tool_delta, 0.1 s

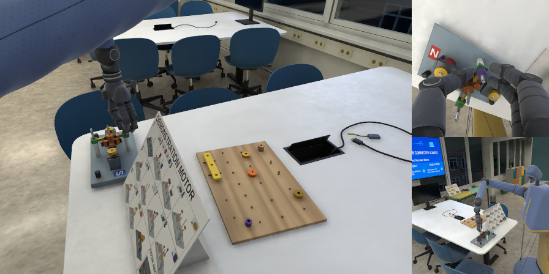R -302 526 849, 4 100 -6, 73 -7 -68, 26, tips 0 -24 176, 15 25 178, -15 24 178. Base. Camera 650, 0 56 83, 100 1 0

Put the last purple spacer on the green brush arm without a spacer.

R500503475500500500499t500500500i500498500m500500500 B500500500
